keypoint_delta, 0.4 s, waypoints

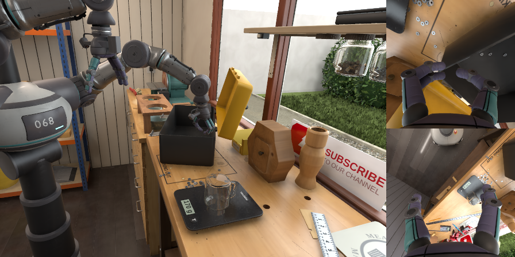R -183 105 510, 0 100 0, 46 0 89, 83, tips 0 -50 96, 8 49 97, -8 49 97. L 48 321 771, 11 99 3, -72 5 69, 13, tips 0 13 84, 8 -12 85, -8 -11 84. Camera 462, 1 37 93, 100 -3 0

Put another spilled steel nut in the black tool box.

R499500500 L528553452523498502513497505t500501499i500500500m500500500
